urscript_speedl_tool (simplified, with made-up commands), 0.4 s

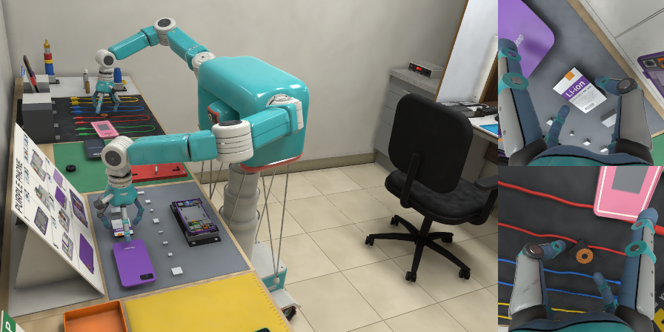R -549 703 1766, -1 100 -8, -100 0 10, 62, tips 0 -38 123, 92 0 112, 0 38 123, -92 0 112. L -273 713 965, 0 100 -1, -91 0 -41, 57, tips 0 36 123, 96 0 108, 0 -35 123, -93 0 112. Base. Camera 740, 5 46 89, 99 -11 0

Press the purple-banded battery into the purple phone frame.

right: speedl(in_tool([0.000, 0.000, 0.000, 0.00, 0.00, 0.00]), a=5)
right: rq_move(129)
right: set_thumb([0.000, 0.000, 0.000])
right: set_index([0.000, 0.000, 0.000])
right: set_middle([0.000, 0.000, 0.000])
right: set_ring([0.000, 0.000, 0.000])
left: speedl(in_tool([-0.001, -0.002, 0.010, 0.00, 0.00, 0.00]), a=5)
left: rq_move(144)
left: set_thumb([0.000, -0.008, 0.000])
left: set_index([0.000, 0.000, 0.000])
left: set_middle([0.000, 0.006, 0.000])
left: set_ring([0.000, 0.000, 0.000])
set_base([0.000, 0.000, 0.000])
